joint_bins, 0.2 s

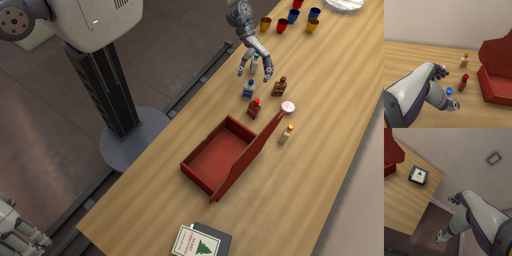R joints 2 140 -39 122 -22 7 149, 408 -473 313, 0 0 -100, 100 0 0, 96, tips 15 -12 123, 21 106 124, 4 106 125, -13 107 122, -28 104 102. L joints 19 82 -59 120 -2 -22 132, 466 294 124, 26 -61 -75, -92 -39 0, 80, tips 15 1 124, 21 -94 126, 4 -94 125, -12 -95 122, -28 -96 107. Torso joints 738. Base. Camera 705 -334 823, -33 39 -86, 76 65 0

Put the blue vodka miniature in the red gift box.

128 128 128 128 128 128 128 255 128 128 128 128 128 128 128 128 128 128 128 128 128 128 128 112 130 135 120 98 138 154 212 128 128 128 128 128 128 128 128 128 128 128 128 128 128 128 128 128 128 128
